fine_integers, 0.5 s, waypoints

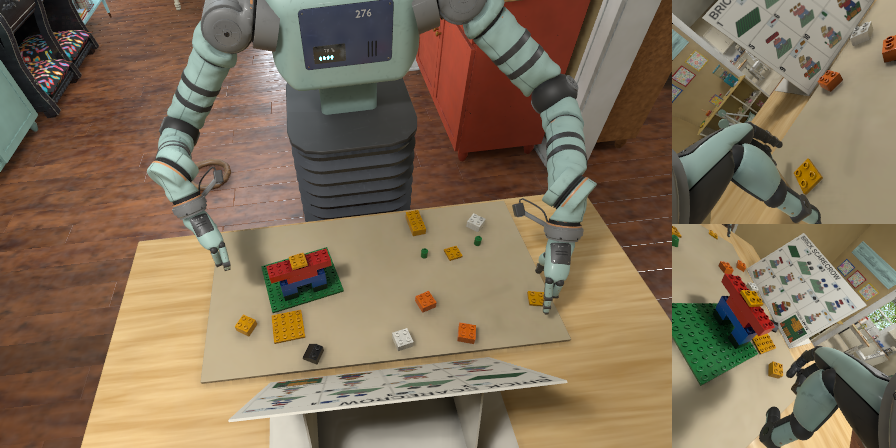R 397 -311 895, 0 0 -100, 91 42 0, 28, tips 13 11 91, 13 67 91, 5 37 62. L 520 325 830, 0 0 -100, -97 24 0, 58, tips 13 8 104, 13 -87 104, 5 -37 62. Base. Camera 965 -72 1594, -67 0 -75, 9 99 -8
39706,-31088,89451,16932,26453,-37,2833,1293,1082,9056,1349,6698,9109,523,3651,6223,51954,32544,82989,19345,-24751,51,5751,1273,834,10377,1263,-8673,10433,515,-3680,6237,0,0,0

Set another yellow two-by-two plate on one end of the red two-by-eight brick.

39706,-31090,89453,16961,26447,-39,2850,1260,1137,9047,1344,6713,9112,525,3657,6165,51937,32430,80434,19340,-24747,59,2821,1314,-1141,9036,1380,-6591,9096,517,-3677,6224,7,-7,0
